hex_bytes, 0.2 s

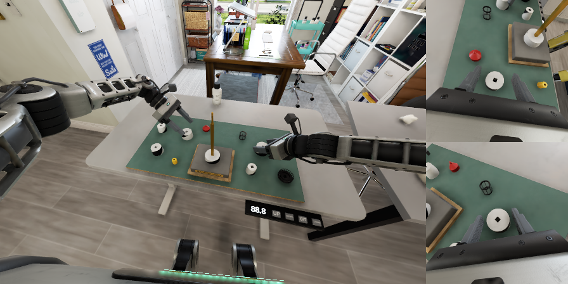R 194 423 350, -38 70 60, 85 0 53, 62. L -111 398 433, 67 71 -23, -32 0 -95, 67. Base. Head 4 49. Camera 469, 0 75 66, 100 0 0

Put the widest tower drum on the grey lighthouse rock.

7977FE86B7FC7F580679080080080080080080063C800800800800800
